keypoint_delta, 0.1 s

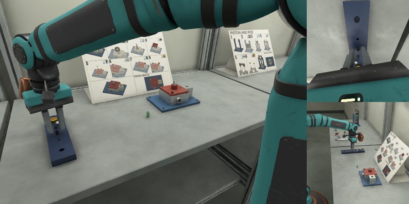R -280 327 467, 0 100 0, -73 0 -68, 22. Camera 375, 2 45 89, 100 -3 0

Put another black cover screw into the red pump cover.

R499512500
